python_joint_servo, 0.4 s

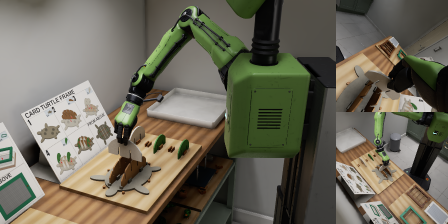R joints -46 116 102 25 56, 446 -355 182, 20 -4 -98, 36 93 3, 1, tips 15 38 124, 24 55 126, 6 53 125, -10 43 56. Torso joints 783. Base. Camera 272 973 872, 1 -92 -40, -100 -1 0
arm.servo_j([-0.810, 2.021, 1.773, 0.428, 0.975])
arm.gripper.move(0.001)
arm.move_thumb(0.015, 0.038, 0.124)
arm.move_index(0.024, 0.055, 0.126)
arm.move_middle(0.006, 0.053, 0.125)
arm.move_ring(-0.010, 0.043, 0.056)
torso.move(0.783)
base.move(0.000, 0.000, 0.000)

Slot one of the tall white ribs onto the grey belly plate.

arm.servo_j([-0.805, 2.026, 1.764, 0.448, 0.982])
arm.gripper.move(0.000)
arm.move_thumb(0.016, 0.049, 0.120)
arm.move_index(0.022, 0.050, 0.124)
arm.move_middle(0.006, 0.046, 0.121)
arm.move_ring(-0.010, 0.042, 0.056)
torso.move(0.735)
